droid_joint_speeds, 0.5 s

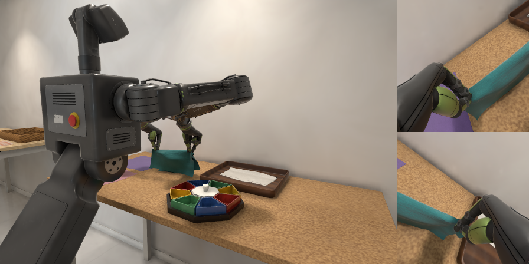R joints 100 33 -111 120 -133 71 -81, 474 -75 135, 6 5 -100, 100 2 6, 0, tips 14 51 120, 22 43 123, 6 58 125, -10 43 56, -22 42 51. L joints 41 33 -44 125 26 -98 56, 461 121 126, 5 -7 -100, -100 0 -5, 0, tips 17 -37 123, 23 -44 124, 6 -46 125, -10 -43 56, -22 -41 51. Torso joints 413. Base. Camera -447 -693 386, 84 52 -14, 53 -85 1

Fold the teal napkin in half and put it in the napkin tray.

[-0.07, -0.06, -0.05, -0.24, -0.04, -0.15, -0.08, 1.00, 0.000, 0.000, 0.000, 0.000, 0.000, 0.000, 0.000, 0.000, 0.000, 0.000, 0.000, 0.000, 0.000, 0.000, 0.000, -0.01, -0.03, -0.02, -0.21, -0.04, 0.19, -0.07, 1.00, 0.000, 0.000, 0.000, 0.000, 0.000, 0.000, 0.000, 0.000, 0.000, 0.000, 0.000, 0.000, 0.000, 0.000, 0.000, -0.001, 0.000, 0.000, 0.000]
